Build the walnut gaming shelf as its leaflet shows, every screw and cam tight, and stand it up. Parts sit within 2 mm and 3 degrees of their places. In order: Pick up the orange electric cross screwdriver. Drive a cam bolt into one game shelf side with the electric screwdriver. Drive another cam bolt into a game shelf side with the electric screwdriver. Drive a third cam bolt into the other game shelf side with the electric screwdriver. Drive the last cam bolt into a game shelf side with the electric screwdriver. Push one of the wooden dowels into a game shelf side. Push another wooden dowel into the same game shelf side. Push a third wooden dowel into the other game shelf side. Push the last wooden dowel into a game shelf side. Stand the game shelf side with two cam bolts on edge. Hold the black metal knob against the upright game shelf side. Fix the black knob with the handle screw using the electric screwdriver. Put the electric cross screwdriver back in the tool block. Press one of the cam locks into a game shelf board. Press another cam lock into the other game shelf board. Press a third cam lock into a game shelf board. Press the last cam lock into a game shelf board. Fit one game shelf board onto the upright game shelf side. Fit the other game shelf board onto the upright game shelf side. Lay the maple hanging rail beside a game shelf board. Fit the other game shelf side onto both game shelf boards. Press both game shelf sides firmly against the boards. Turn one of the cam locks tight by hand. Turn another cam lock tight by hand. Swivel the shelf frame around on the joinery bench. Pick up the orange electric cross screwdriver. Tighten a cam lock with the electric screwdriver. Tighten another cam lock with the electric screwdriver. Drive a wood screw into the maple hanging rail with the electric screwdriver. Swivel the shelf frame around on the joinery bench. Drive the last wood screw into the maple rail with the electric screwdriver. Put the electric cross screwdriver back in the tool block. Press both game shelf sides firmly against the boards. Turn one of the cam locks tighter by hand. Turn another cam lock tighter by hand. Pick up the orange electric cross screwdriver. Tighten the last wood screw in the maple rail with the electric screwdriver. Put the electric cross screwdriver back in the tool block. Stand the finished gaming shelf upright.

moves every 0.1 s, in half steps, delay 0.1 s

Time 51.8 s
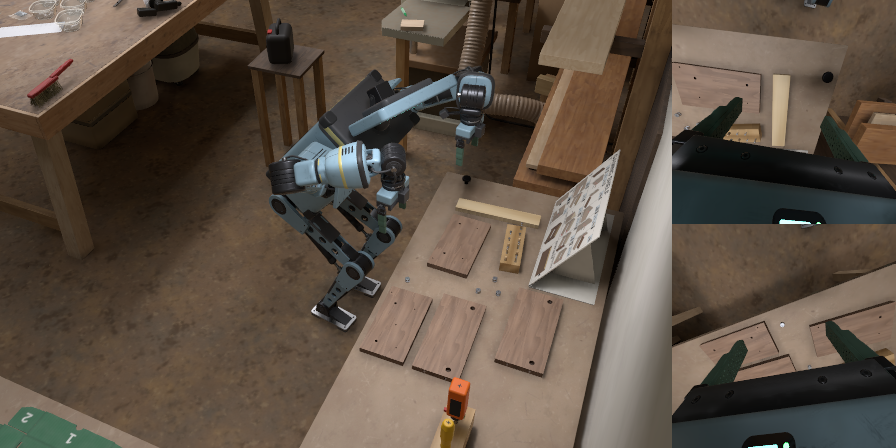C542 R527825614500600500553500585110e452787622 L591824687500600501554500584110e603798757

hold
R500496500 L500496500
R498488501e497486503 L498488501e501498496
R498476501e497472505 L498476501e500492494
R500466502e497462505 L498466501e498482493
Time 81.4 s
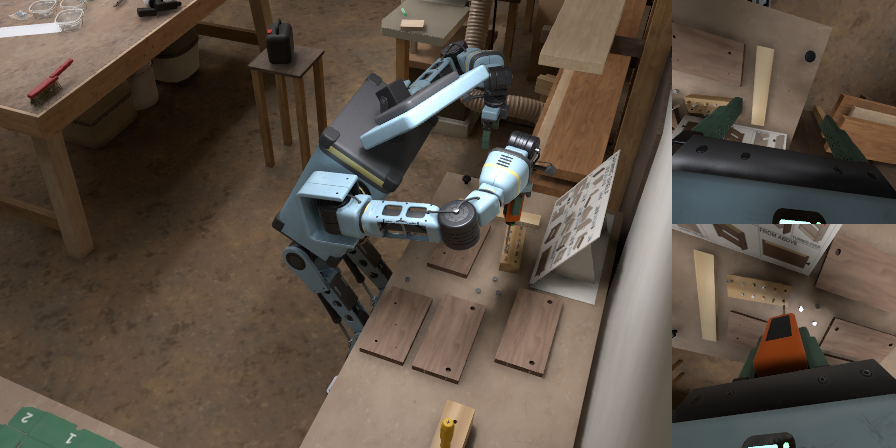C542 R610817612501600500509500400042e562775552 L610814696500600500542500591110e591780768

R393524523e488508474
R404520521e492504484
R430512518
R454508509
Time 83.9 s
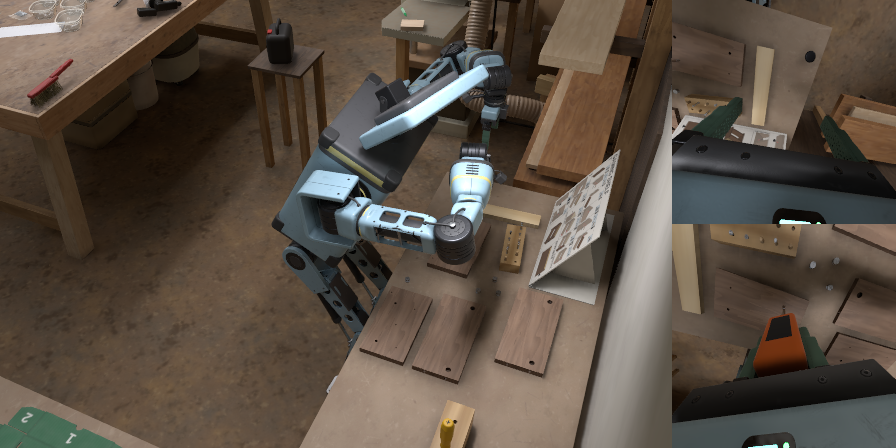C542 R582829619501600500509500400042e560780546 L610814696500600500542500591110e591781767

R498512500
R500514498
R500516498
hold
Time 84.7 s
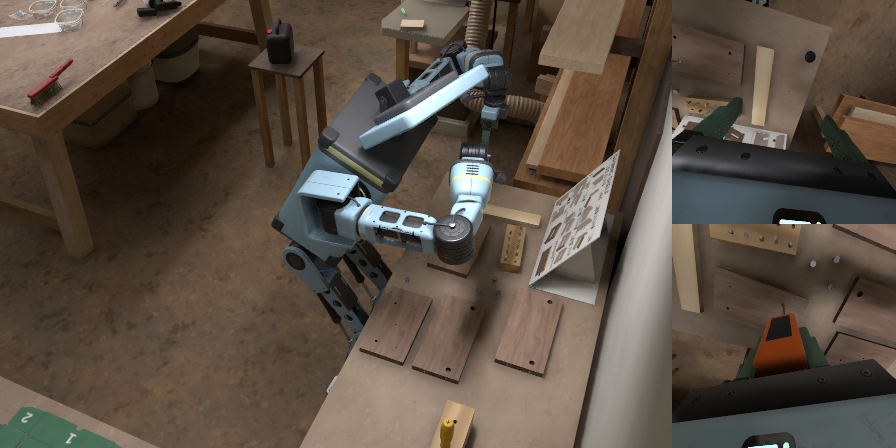C542 R582829619499600500509500400042e560780546 L610814696501600500542500591110e591781767

hold
hold
hold
hold
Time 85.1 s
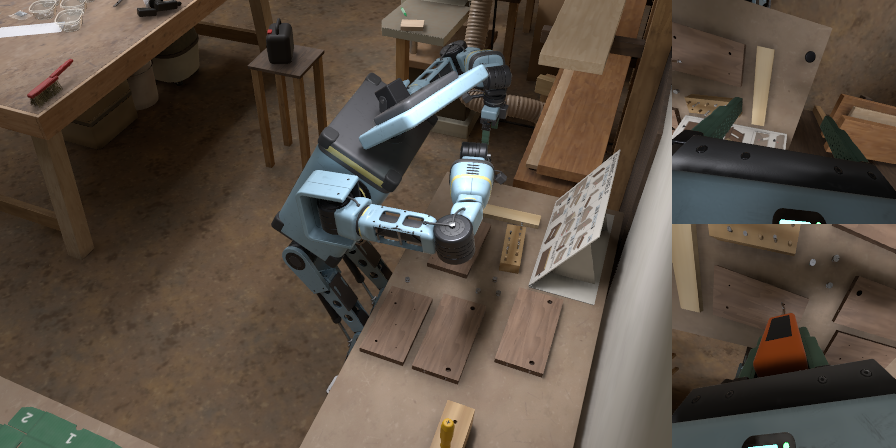C542 R582828619499600500509500400042e560780546 L610814696501600500542500591110e591781767

hold
hold
R502512499
R502506499
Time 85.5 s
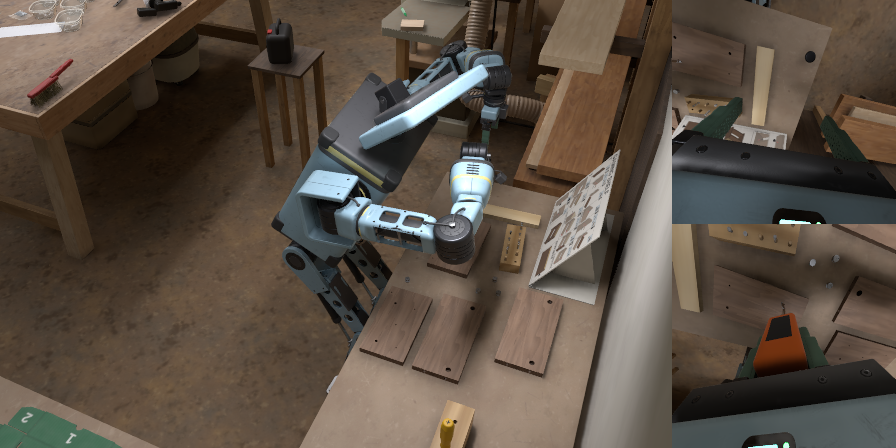C542 R582828619499600500509500400042e560780546 L610814696501600500542500591110e591781767

R502496500
R500488500
R498484501
R498486500
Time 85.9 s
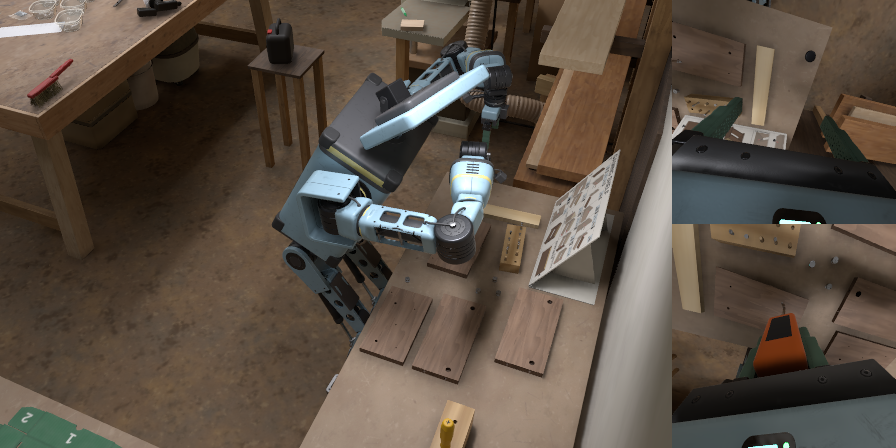C542 R582827619500600500509500400042e560779546 L610814696500600500542500591110e591781767

hold
hold
hold
B498499500
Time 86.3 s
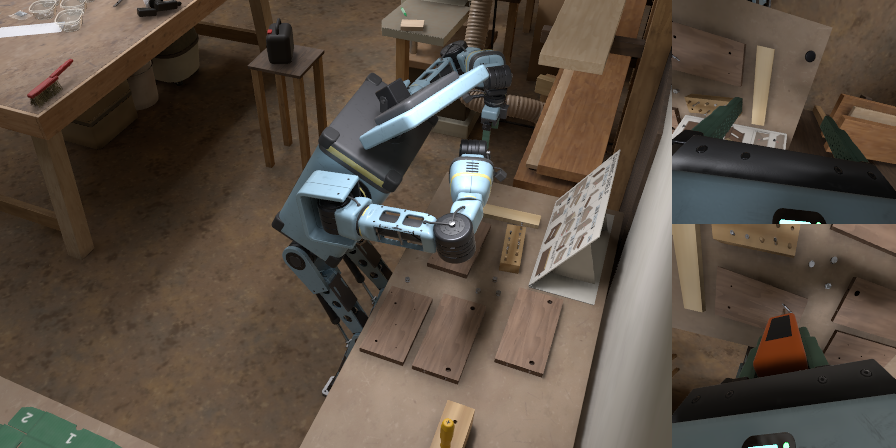C542 R582826619500600500509500400042e560779546 L610814696500600500542500591110e591781767

B492495500
B485489500
B477482500
B469477500
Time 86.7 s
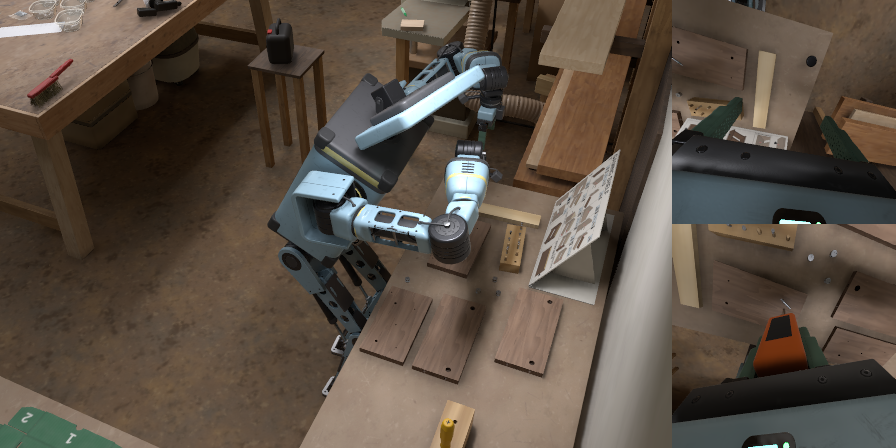C542 R575826618500600500509500400042e552779544 L603814694500600500542500591110e584781766

B463473500
B459469500
B456467500
B454466500
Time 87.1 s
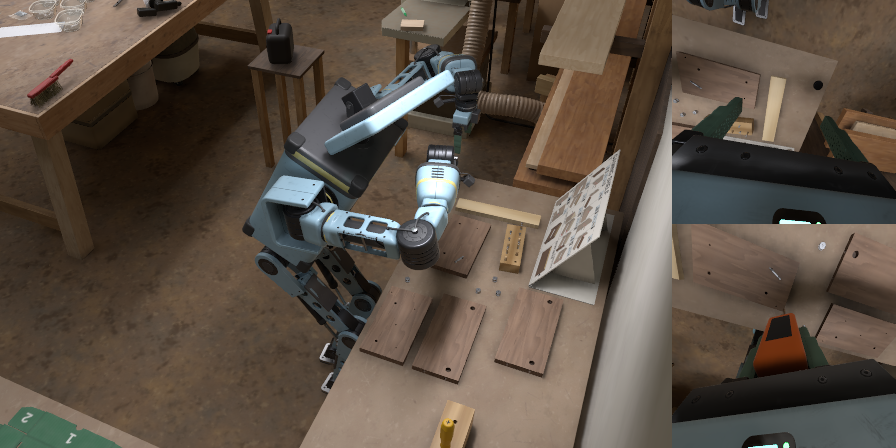C542 R556826614500600500509500400042e537779541 L584814690500600500542500591110e568781763

B453465500
B454466500
B457468500
B461471500
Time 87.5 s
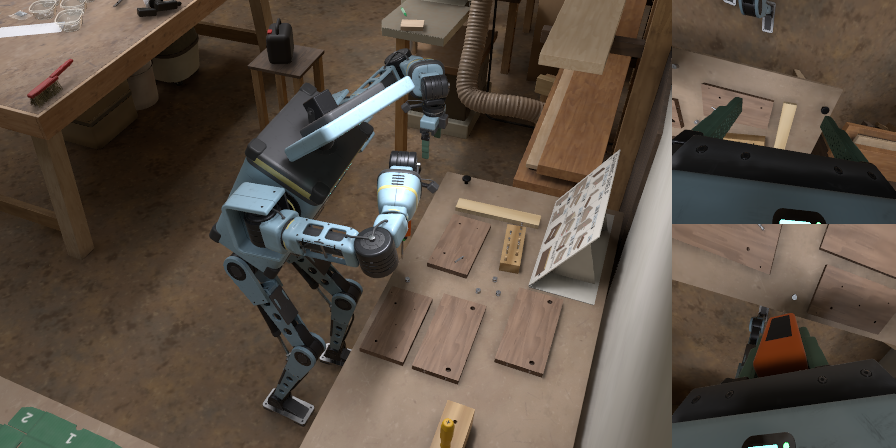C542 R528826608500600500509500400042e506779535 L556814684501600500542500591110e537781756

B466474500
B472479500
B479484500
B486490500
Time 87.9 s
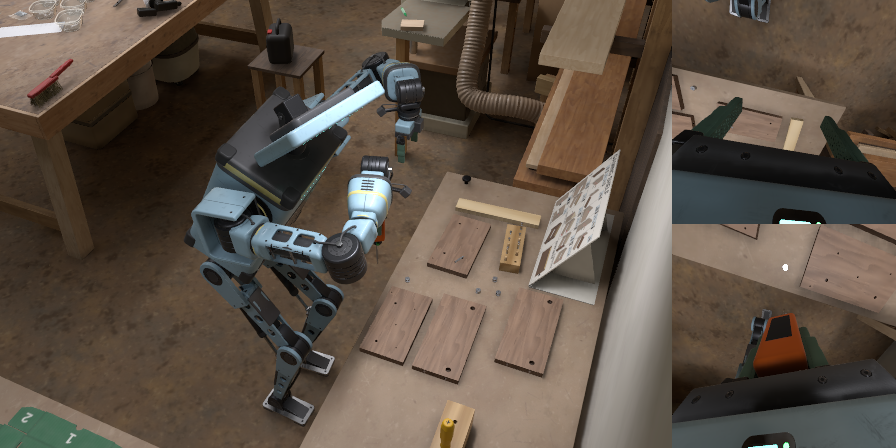C542 R513826605501600500509500400042e493779532 L541813681501600500542499591110e524781754

hold
hold
hold
hold
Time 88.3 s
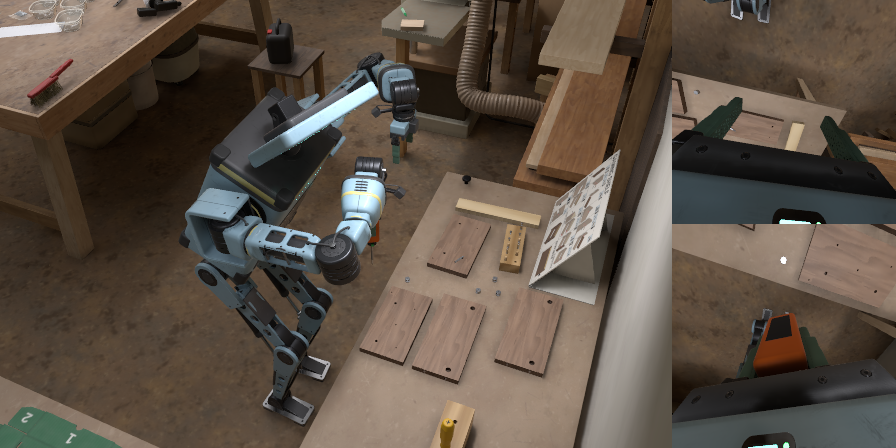C542 R511826605500600500509500400042e489779531 L539814681500600500542500591110e520781753

hold
hold
hold
hold
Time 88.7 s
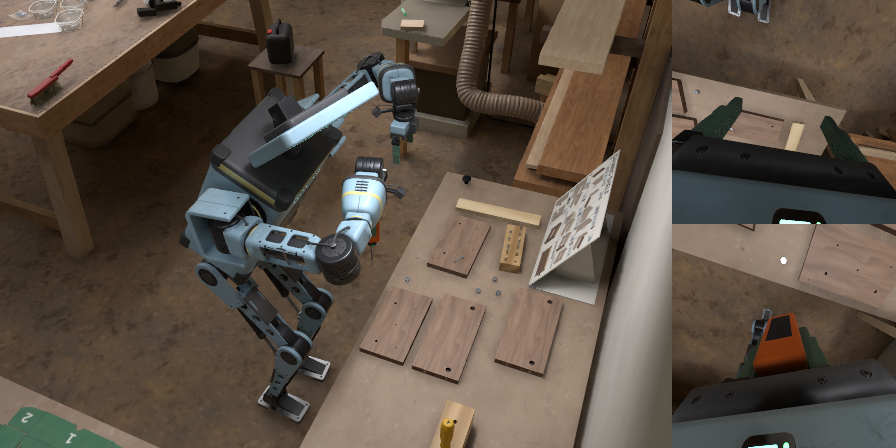C542 R511826605500600500509500400042e489779531 L539814681500600500542500591110e520781753

L511514482503492495460
L524532461507480487460
L540552440511470482460
L552564422512462476460
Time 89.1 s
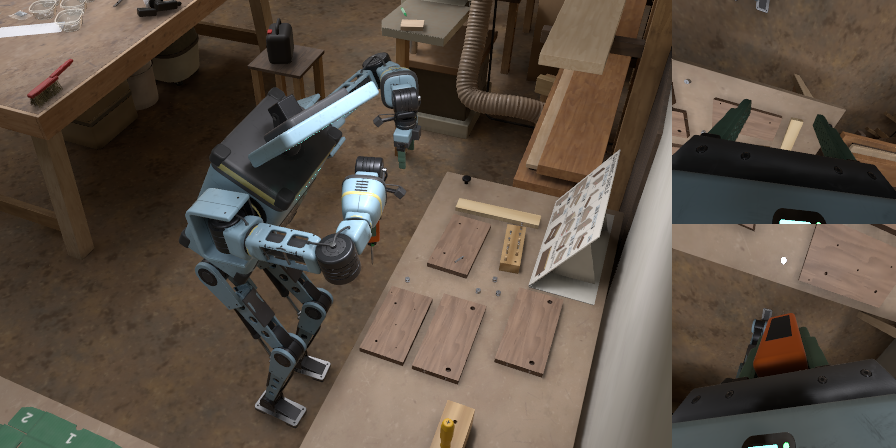C542 R511826605500600500509500400042e489779531 L544820673508600506529492595073e528778746

L556570415511460472460
L556570415510460469465e576484385
L556568415508460467500e568490375
L556568415506460467500e560504368
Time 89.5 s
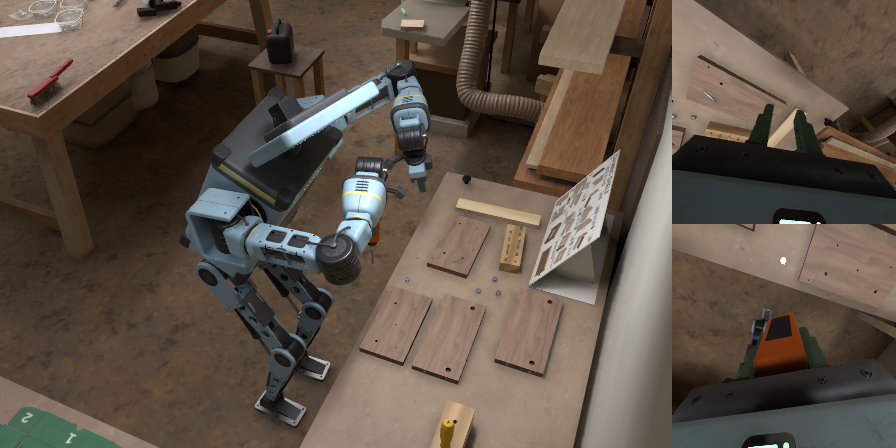C542 R511826605500600500509500400042e489779531 L556836654526595519496481598023e544774721

L554568415504460466500e549518368
Re500502500 L556566415503462464500e537528367
L556568415501464461500e525540366
L554566415499466461500e512548367
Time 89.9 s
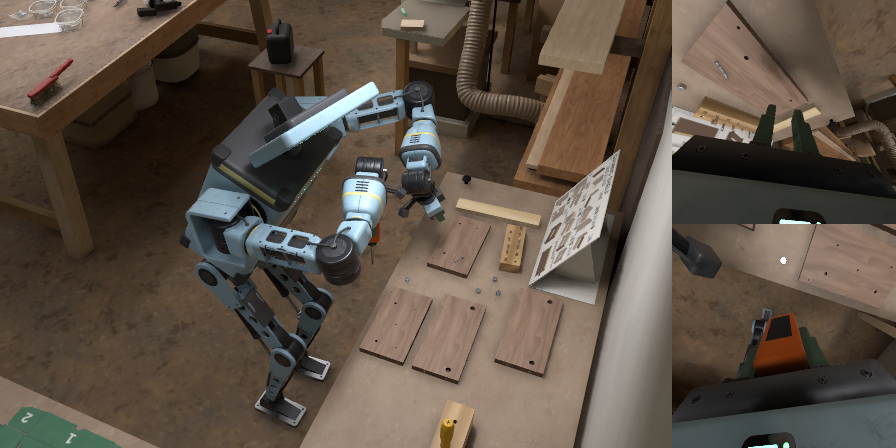C542 R511826605500600500509500400042e489779531 L568851636543585532463484592023e553780692

L554564417499468463500e501552372
L550558424497472464500e491552388
L537542443497478470500e486544414
L523526465499486481500e487528443
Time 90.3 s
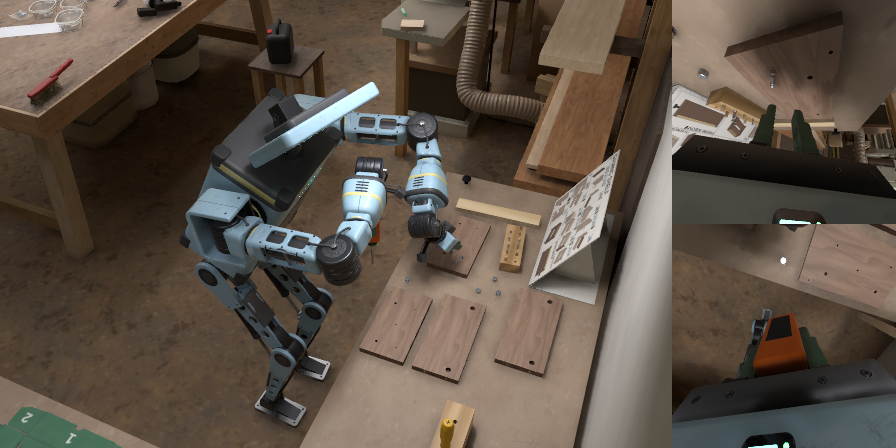C542 R511826605500600500509500400042e489779531 L576863621554574540444496583023e552789672

L512512484498494491500
hold
hold
hold
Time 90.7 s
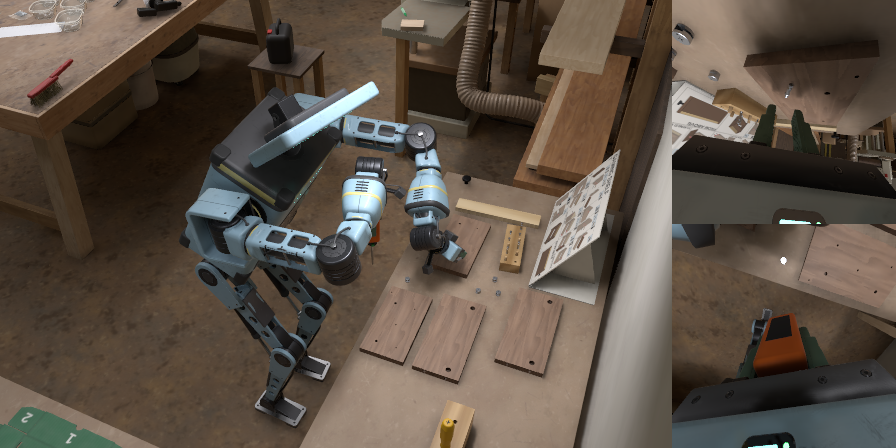C542 R511826605500600500509500400042e489779531 L579865617556571542440500580023e551792664

hold
L500504500
L500512500
L500522500
L500526500
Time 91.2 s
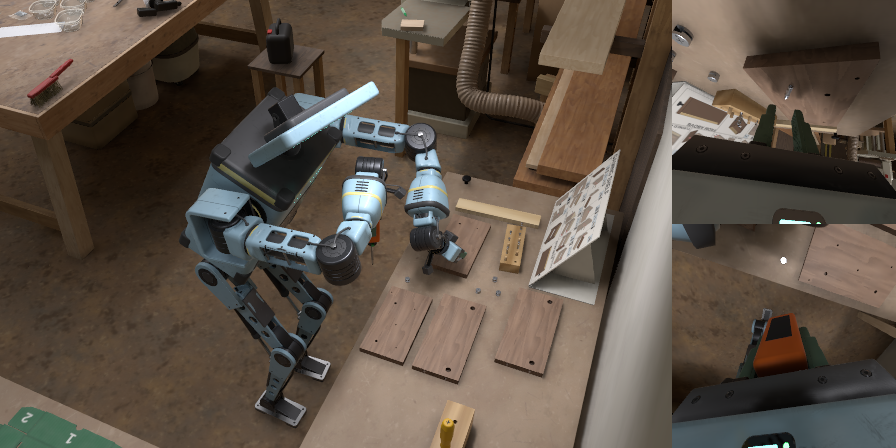C542 R511826605500600500509500400042e489779531 L579867617556571542440500580023e550794664

L500524500
L500518500
L500514500
L500508500
